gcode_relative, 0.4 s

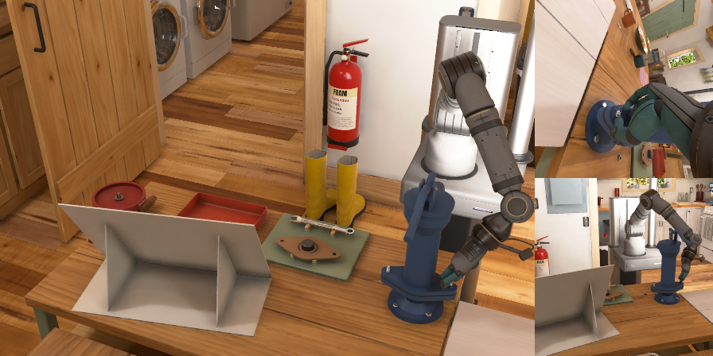R 506 91 84, -12 -35 -93, 89 -45 6, 9, tips 15 24 91, 15 55 92, 6 36 62. Base. Camera 1649 198 1035, -77 -36 -53, -41 91 -2

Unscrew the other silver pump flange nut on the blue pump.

G91 G1 X0.5 Y-0.2 Z-4.6 A0.0 B0.0 C0.0 S1.4
M100 (thumb) -0.2 4.3 -0.1
M100 (index) 1.2 -7.2 0.1
